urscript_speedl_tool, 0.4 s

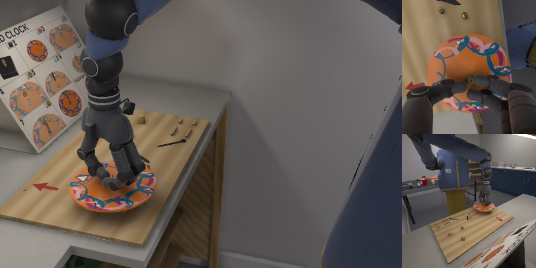R -171 565 804, 0 100 -1, 84 0 -54, 4, tips 0 -15 159, 15 16 161, -15 7 158. Base. Camera 631, 2 49 87, 100 -3 0

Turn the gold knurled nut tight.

speedl(in_tool([0.007, -0.014, -0.001, 0.01, 0.01, 1.87]), a=5)
rq_move(255)
set_thumb([0.000, 0.000, 0.000])
set_index([0.000, 0.000, 0.000])
set_middle([0.000, 0.000, 0.000])
set_base([0.000, 0.000, 0.000])
